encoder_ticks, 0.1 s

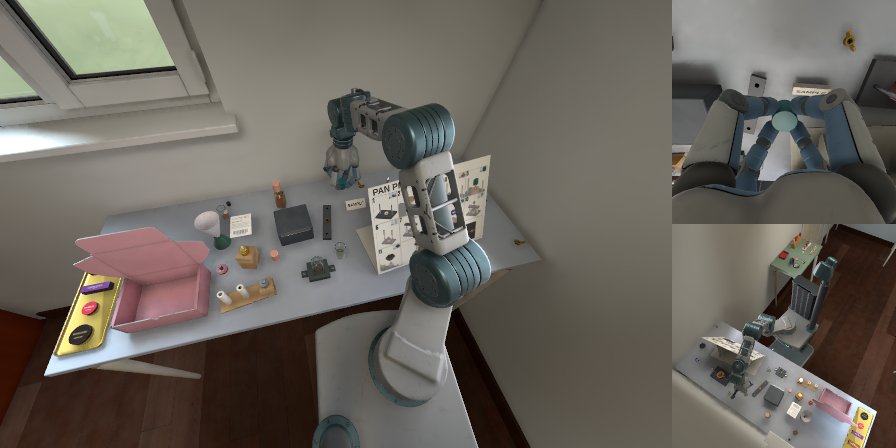R joints 32 -53 37 79 -1 65 144, 631 75 942, 0 0 -100, -54 -84 0, 26, tips 0 -22 157, 23 0 157, 0 23 158, -22 0 157. Torso joints 593. Base. Head -6 54. Camera 12 156 1555, 58 -6 -81, -10 -100 0
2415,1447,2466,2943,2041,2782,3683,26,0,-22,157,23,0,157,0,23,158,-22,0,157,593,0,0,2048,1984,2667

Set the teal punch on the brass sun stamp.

2458,1446,2405,2981,2055,2809,3639,11,0,-12,152,9,1,150,0,7,150,-10,1,151,593,0,0,2048,1984,2667
